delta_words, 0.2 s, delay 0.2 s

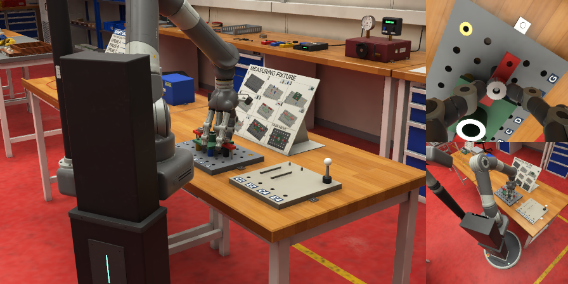R 28 577 1785, -1 100 0, -50 0 -87, 24, tips 0 -26 176, 30 106 172, 0 22 178, -30 95 176. Base. Camera 674, -1 32 95, 100 3 0

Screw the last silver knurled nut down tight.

R right 2 near 1 ccw 44 open 9t500496499i500500501m500504499r500500500 B500500500
